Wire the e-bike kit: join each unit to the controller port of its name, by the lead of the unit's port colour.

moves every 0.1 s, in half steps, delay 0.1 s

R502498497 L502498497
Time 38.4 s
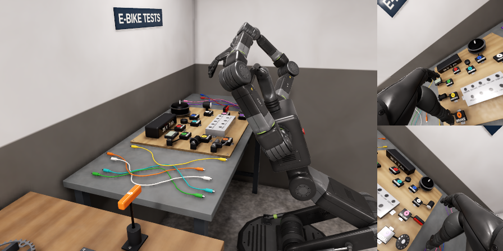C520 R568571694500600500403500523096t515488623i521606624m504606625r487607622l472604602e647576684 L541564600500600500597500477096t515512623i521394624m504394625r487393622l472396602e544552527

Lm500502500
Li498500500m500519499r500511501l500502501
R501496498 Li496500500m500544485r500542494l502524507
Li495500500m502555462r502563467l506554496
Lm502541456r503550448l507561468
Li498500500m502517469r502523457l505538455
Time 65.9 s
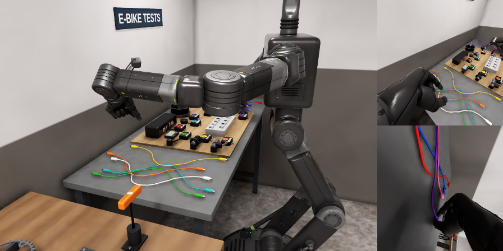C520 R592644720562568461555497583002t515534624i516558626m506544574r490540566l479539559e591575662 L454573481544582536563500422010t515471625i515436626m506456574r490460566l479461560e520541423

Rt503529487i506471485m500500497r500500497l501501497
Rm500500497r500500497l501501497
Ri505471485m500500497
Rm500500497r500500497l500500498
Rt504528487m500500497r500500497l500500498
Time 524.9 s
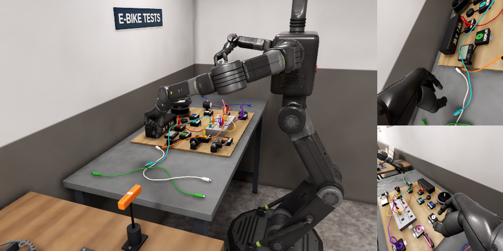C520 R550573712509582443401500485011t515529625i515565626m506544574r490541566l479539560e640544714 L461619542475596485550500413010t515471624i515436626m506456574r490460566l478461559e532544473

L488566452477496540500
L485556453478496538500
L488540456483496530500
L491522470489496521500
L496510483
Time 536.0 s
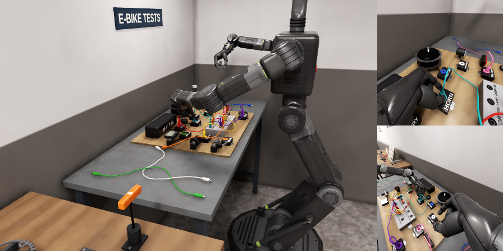C520 R550574712509582443401500485011t515529625i515565626m506544574r490541566l479539560e640544714 L504630644554581524541500409000t513465624i516444626m507455563r490457556l478458551e523578543

Lt506471487i505530485
Lt506468485i505532483
L500502496
L500506496
L500508496
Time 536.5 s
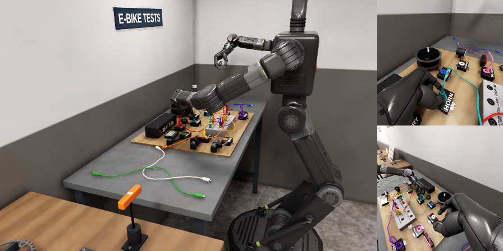C520 R550574712509582443401500485011t515529625i515565626m506544574r490541566l479539560e640544714 L504630644554581524541501409000t512464624i517444626m507455563r490457556l478458551e523578543

L502510497
L502514497
L502516497
hold
hold
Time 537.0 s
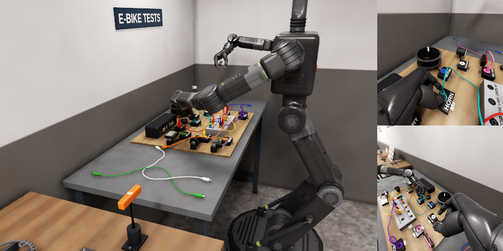C520 R550574712509582443401500485011t515529625i515565626m506544574r490541566l479539560e640544714 L504631645554580525541501409000t513464624i517444626m507455563r490457556l478458551e523578543

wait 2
L503516495
L503518495
L504522493
L504522493
hold
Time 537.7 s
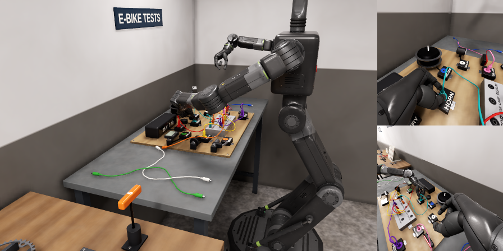C520 R550574712509582443401500485011t515529625i515565626m506544574r490541566l479539560e640544714 L504632645554580525541501409000t514464624i517444626m507455563r490457556l478458551e524579544

hold
hold
L502510494
L503504495
L502498497
L502494497
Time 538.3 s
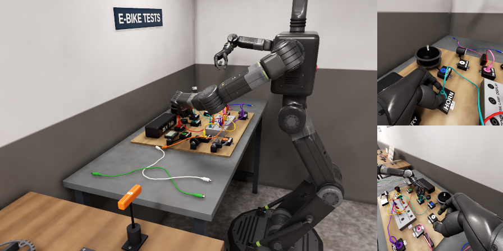C520 R550574712509582443401500485011t515529625i515565626m506544574r490541566l479539560e640544714 L504632645554581525541501409000t513464624i516444626m507455563r490457556l478458551e524579543

L502494497
L502494497t506472488i505530485
Lt506480493i504522491
Lt505483495i503518493
Lt506480493i504522491
Lt503489497i502511496
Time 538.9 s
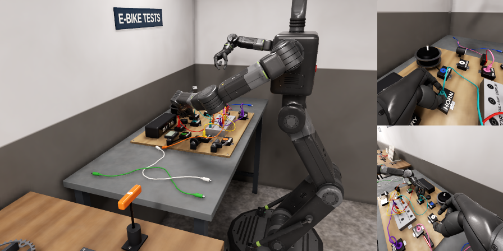C520 R550574712509582443401500485011t515529625i515565626m506544574r490541566l479539560e640544714 L504632644554581524541500409001t513465625i517443627m507455563r490457556l478458551e523579543

Lt499500500i499500500
Lt499501500i499499500
Lt500501500i499499500
Lt500502499i499499499
Lt501503499i500498499
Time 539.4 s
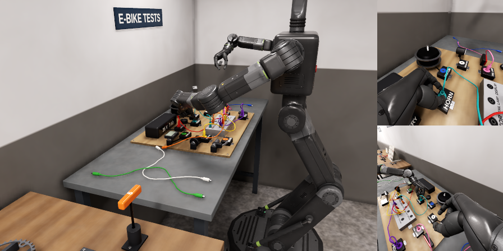C520 R550574712509582443401500485011t515529625i515565626m506544574r490541566l479539560e640544714 L504632644554581524541500409004t512467625i515440627m507455563r490457556l478458551e523578543

Lt502507500i499492499m500501504r500501504l500501503
Lt502505500i499493499r500501503
Lt502502500i500496499m500501508r500502507l501502506
Li500501500m500500505r500501504l501501504
Li500501500m500499504r500500504l500500503
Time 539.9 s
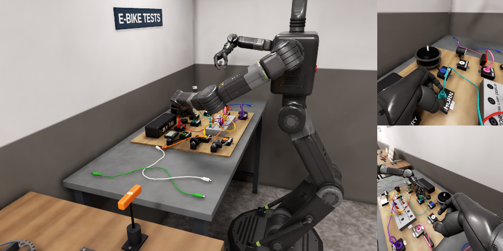C520 R550574712509582443401500485011t515529625i515565626m506544574r490541566l479539560e640544714 L504632644554581524541500409012t514472624i515434625m507456570r490459562l478460556e523578543

Li500501500m500500502r500500502l500500502
L496484495m499500502r500500502
L485462490500502500500m499500502r500500502e486476496
L472436480498506503500m500500502r500500502l501500501e476460489
L468414468496512509500e470448481
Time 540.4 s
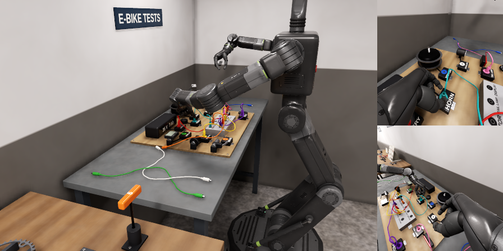C520 R550574712509582443401500485011t515529625i515565626m506544574r490541566l479539560e640543714 L502626643554581523539500408011t515472624i515435625m506456573r490459565l478460558e521575541

L471406448494522517500r500501501e467442467
L478404427492534528500m500500501l500501501
L489426429492534528500
L497458457496522517500
hold
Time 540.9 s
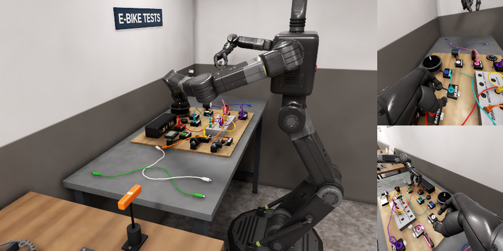C520 R550574712509582443401500485011t515529625i515565626m506544574r490541566l479539560e640543714 L496608629541591508519500402011t515472624i515435625m507456574r490460566l479461560e515563532

hold
hold
hold
hold
L498490451497518515500t500496500i500504500
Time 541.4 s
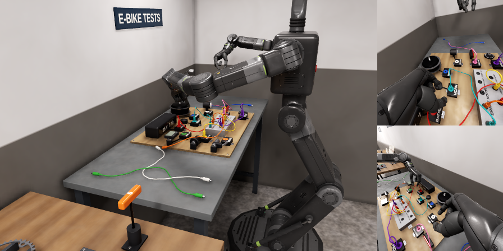C520 R550574712509582443401500485011t515529625i515565626m506544574r490541566l479539560e640543714 L496608630542590508518500402011t515472624i515435625m507456574r490460566l479461560e515563532

L496484407498536529500
L492486371498546539500t500496500i500505500
L495498364500548540500t500497500i500505500e507484397
L495512364503548540500t500497500i500505500e516488394
L492520364506550539500t500497500i500505500e526494393
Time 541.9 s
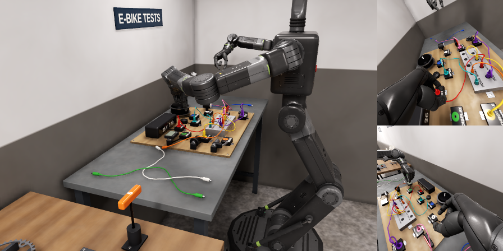C520 R550574712509582443401500485011t515529625i515565626m506544574r490541566l479539560e640543714 L494607602514599498484500401002t515466624i516442626m507456574r490460566l479461560e516560511

L491530366509548537500t500497500i500505500e537504395
L489536369512548536500t500496500i501505500e543506399
L487540380514544533500t500496500i501505499e546506411
L488540397513538528500t500496500e540504431
L489534421511530519500t500496500i500502500
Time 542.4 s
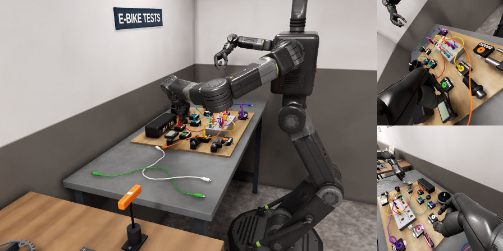C520 R550574712509582443401500485011t515529625i515565626m506544574r490541566l479539560e640543714 L490616573486599508449500414000t515461624i517448625m506456574r490460566l479461560e526561488

L492530442507522514500t500496500
L495540471505512508500t500497499i500503499
L499556490t501492497i502509497m500500498r500500498l500499498
L503570499t501495498i501506498m500500497r500500497l501500497
L501568498m500500497r500500497l501500497
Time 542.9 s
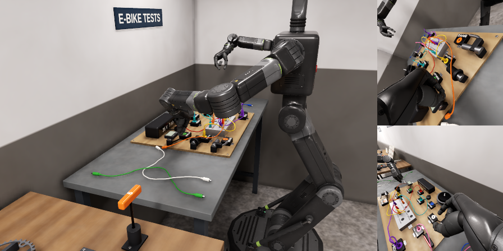C520 R550574712509582443401500485011t515529625i515565626m506544574r490541566l479539560e640543714 L488628566481597514441500419000t515459624i517449626m506456573r490460565l479461558e529565485

L501558498m500500497r500500497l500499498
L499546497m500500497r500499498
L499534490t501493498i501507498l500499499
L497526482t501489497i502511496m500500498r500499498l500500498
L494514468t501488496i502513495m500500497r500500497l500499498
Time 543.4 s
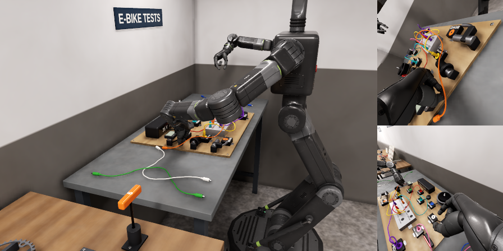C520 R550574712509582443401500485011t515529625i515565626m506544574r490541566l479539560e640543714 L488639565481597514441500419000t515459624i517449625m507456569r490459561l479460555e530569487

L492508457m500500497l500499498
L491506451t502488496m500500497r499499497l500499498
L496510450m500500497l500499498e510490480
L503512452m500499498r500499498l500499498e511490479
L505510451m500499498r500499498
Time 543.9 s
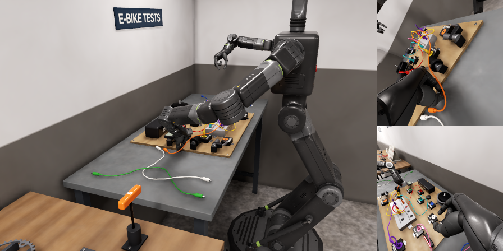C520 R550574712509582443401500485011t515529625i515565626m506544574r490541566l479539560e640543714 L487642554480597514441500419000t514459624i517450625m507456564r490458557l478458552e533568483

L508508450
L508504450
L511502450
L511500453r500499500
L511498450
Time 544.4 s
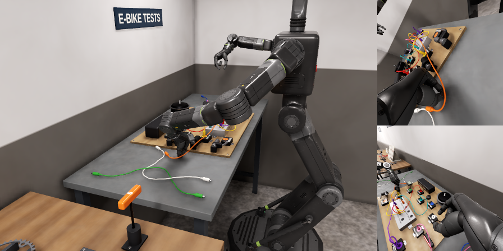C520 R550574712509582443401500485011t515529625i515565626m506544574r490541566l479539560e640543714 L489643543480597514441499419000t514459624i517450625m507455563r490457556l478458551e537566476

L510498452
L508500458
L507498467
L504482483
L500464496
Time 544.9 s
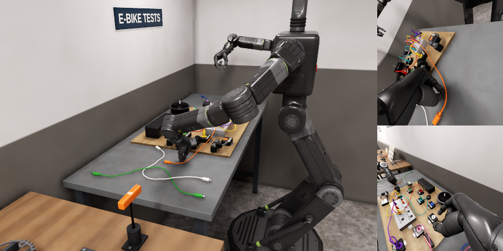C520 R550574712509582443401500485011t515529625i515565626m506544574r490541566l479539560e640543714 L490642534480597514441500419000t514459624i517450625m507455563r490457556l478458551e541563472

L500442504
L500430507
L500420507
L500422507e499466487
L498432506t501491497i501508497m500499499r500499499l500500499
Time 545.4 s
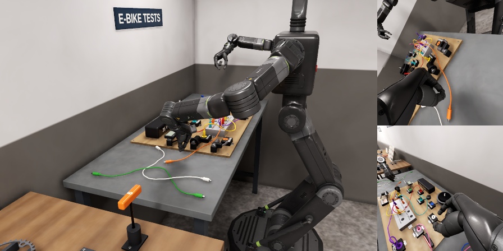C520 R550574712509582443401500485011t515529625i515565626m506544574r490541566l479539560e640543714 L490626536480597514441499419000t514459624i517450625m507455563r490457556l478458551e541557468

L500448504t501496499i501503499m500500501r499500500l501501500
L501470503m500501503r500501502l501501502
Lm500501504r500502503l501501503
Lt501496498m500501503r500501503
Lm500500502r500501502l500501502
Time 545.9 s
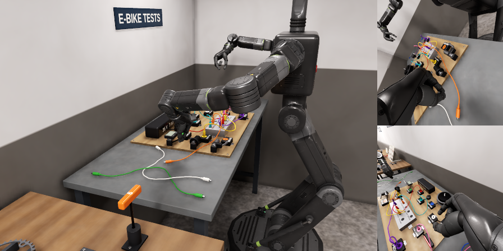C520 R550574712509582443401500485011t515529625i515565626m506544574r490541566l479539560e640544714 L490619536480597514441499419000t515460624i517448626m507456566r490458559l479459553e541554467

hold
Lt500497499m500500501
Lr500500501
Li501503499
hold
hold
Li500503499
L500500500
hold
L500500500
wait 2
L497504498504490505500t500498499i500502499m500500501l501500501
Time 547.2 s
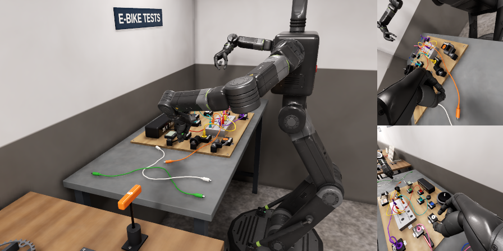C520 R550574712509582443401500485011t515529625i515565626m506544574r490541566l479539560e640544714 L490620536480597514441499419000t515460624i517449626m507456568r490459560l478460555e541554467

L492512497506478509500t500504500i499495501m500500503r500500502l501500502
L486518496509466515500t500511500i498487501m500500505l501501504
L483522496511458519500t500512500i498486500m500500505r500500502l500501504
L481528497511452524500m500500504r500500502
L479532499509448527500t500503500r500500502
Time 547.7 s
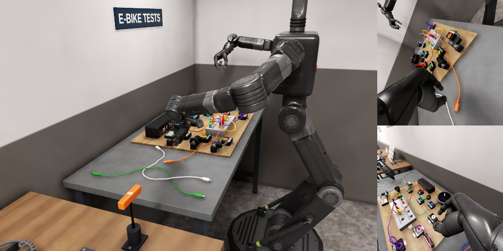C520 R550574712509582443401500485011t515529625i515565626m506544574r490541566l479539560e640544714 L486624536465593513466500406011t514471624i515435626m507456574r490459563l478461559e547552462

L482528498505454525500r500500502
L485522497504462519500
L485518497502468516500r500501501
L486518500502470516500r500501501
L489514502500474514500
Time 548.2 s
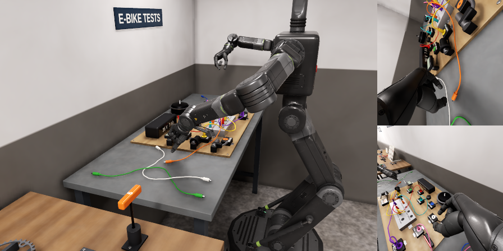C520 R550574712509582443401500485011t515529625i515565626m506544574r490541566l479539560e640544714 L481630535448585501498499400012t514472624i515434626m507456574r490459566l478461560e549551461

L492512505501478513500
L492512502500478512500
L490512501500478512500
L489512498500478512500
L491508499499484509500
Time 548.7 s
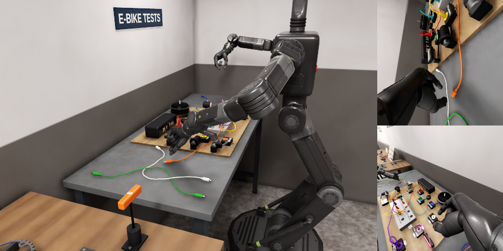C520 R550574712509582443401500485011t515529625i515565626m506544574r490541566l479539560e640544714 L478633536441580491516500401012t514472624i515434626m507456574r490460566l478461560e552558461

L494504498498490506500
hold
hold
hold
L503518499497500515500t501499500
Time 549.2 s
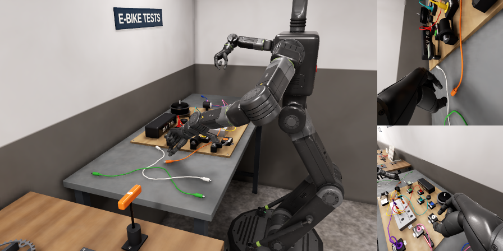C520 R550574712509582443401500485011t515529625i515565626m506544574r490541566l479539560e640544714 L478634535439578488520500402012t514472624i515434626m507456574r490460566l478461560e553561462

L504538500497500531500
L507552500495498542500
L505548496495496542500
L503538495496496528500
L500526496
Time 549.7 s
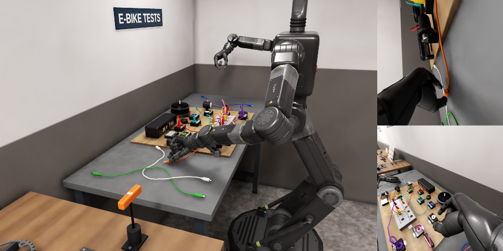C520 R551574712509582443401500485011t515529625i515565626m506544574r490541566l479539560e640544714 L478643535421559484522503402011t515471624i515434626m507456574r490460566l478461560e569583467

L498510499
hold
L500502500
Lt501500501
hold
L498500499t501496500i500505500
Lt501494500
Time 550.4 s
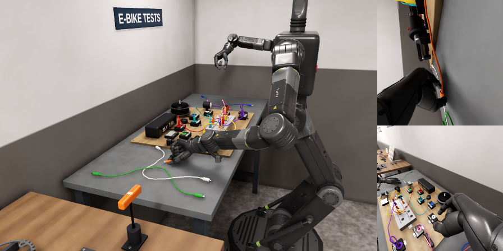C520 R551574712509582443401500485011t515529625i515565626m506544574r490541566l479539560e640544714 L478644535420558484522503402011t514471625i515434626m507456574r490460566l478461560e571585468

Li500506500
Lt501495500i501506500
Lt501495500i501507500
Lt501495500i501508500
Lt501493498i501509497m500500499
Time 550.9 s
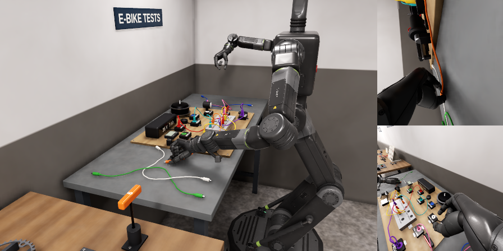C520 R551574712509582443401500485011t515529625i515565626m506544574r490541566l479539560e640544714 L478644535420558484522503402002t514465625i515440627m507456574r490460566l478461560e571585468

Lt503482492i504520491m500500497r500500498l501499498
Lt504471486i506529484r500500497
Lt504470485i506531483m500500497l501500497
Lt504471486m500500497r500500497l500500498
Li506531484m500500497r500500497l500500498
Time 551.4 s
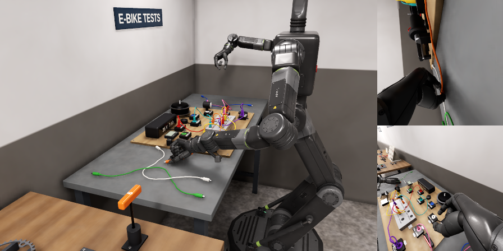C520 R551574712509582443401500485011t515529625i515565626m506544574r490541566l479539560e640544714 L478644535420558484522503402000t514463624i516442626m507456571r490460563l479460557e571585468

Lt505471487m500500497r500500497l500500498
L499500497m500500497r500500497l501499498
hold
Lm500500497r500499497l500499498
Lt504478491i504524489m500500497l500500498
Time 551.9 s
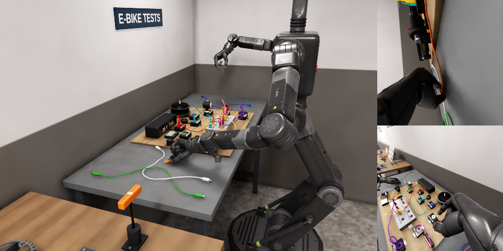C520 R551574712509582443401500485011t515529625i515565626m506544574r490541566l479539560e640544714 L478644535420558484522503402000t514463624i516442626m507456567r490460559l479459554e571585468

Lt504486495i503516494m500500497r500499498l500500498
Li502517494m500499497l500499498
Lt504482494i502520492r499499499
Lt503483494i502518493r499499499
L500498500t503484494r499499499
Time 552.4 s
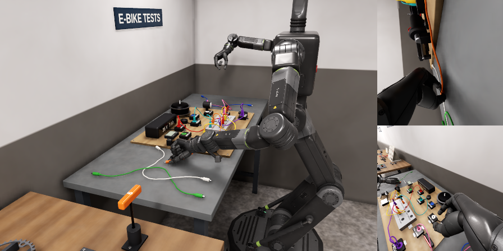C520 R551574712509582443401500485011t515529625i515565626m506544574r490541566l479539560e640544714 L478644535420557484522503402000t515464624i517442626m507455562r490458556l478458551e571585468

L502480501t503483494r500499499
L502452504500502500500t502489497i502512496
L512420510500502496500t502490497
L526400522501504491500i502511496
L542384534503506485500i502510497
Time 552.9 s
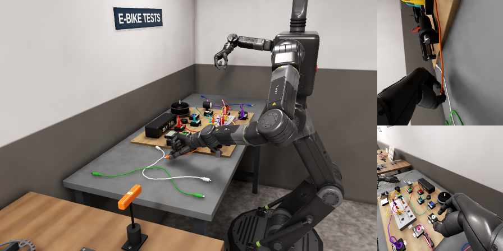C520 R550574712509582443401500485011t515529625i515565626m506544574r490541566l479539560e640544714 L479634536421559485521503402001t514465624i516442626m507455562r490457556l478458551e566574462

L553378544504510479500t502490497
L568388553504514467500t502489497i501511497
L578404560505518456500t503487496i502514495
L582430565505520448500t502485495i502516494
L581448566505522444500t502482494i503518493m500500501
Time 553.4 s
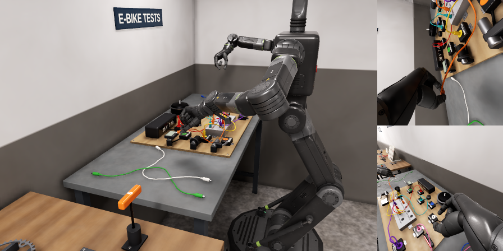C520 R551574712509582443401500485011t515529625i515565626m506544574r490541566l479539560e640544714 L495609549437577494511501401001t515464624i516442626m507455562r490457556l478458551e555552458

L580466568504524443500t503480493i504519492
L580474568501526439500
L579484570498526440500t503481493
L578486571497526438500i500520492
L576494570494526439500t504483494i498518493
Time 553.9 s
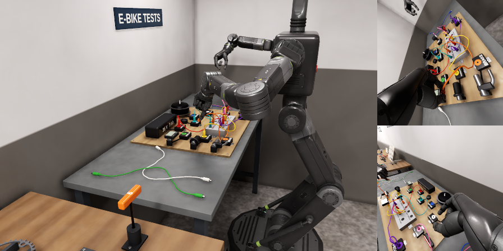C520 R550574712509582443401500485011t515529625i515565626m506544574r490541566l479539560e640544714 L517603565480598502492501400000t513463624i521443626m507455563r490457556l478458551e544563468

L573502568491524440500t506485495i498516494
L567526562489524440500t506491497i498511496m500500499
L560550555485524443500t505491498i501509497
L546576544484522447500t502491497
L533592531486518455500
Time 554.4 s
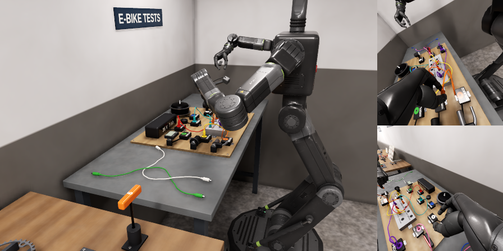C520 R550574712509582443401500485011t515529625i515565626m506544574r490541566l479539560e640544714 L535609580528596492471500404001t518465625i516442626m507455562r490457556l478458551e533578491

L520586517490512467500t499490497i501510497m500500501
L512562508491508480500t499488496i502512496
L505534503497504491500t500486495i503514495
Lt500491497i502510497
hold
